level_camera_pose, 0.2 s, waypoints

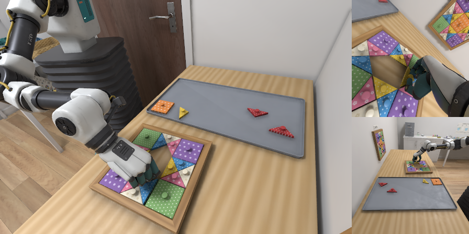R -131 404 238, 0 100 0, 91 0 -42, 3, tips 18 33 106, 18 59 108, 6 43 69, -10 40 62, -22 39 56. Base. Camera 440, -7 65 76, 99 11 0
R467601310500600500591500458003t500500500i500500500m500500500r500500500l500500500 B500500500

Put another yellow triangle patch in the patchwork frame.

R467603310500600500590500457001t500501500i500498499r500500501l500500501
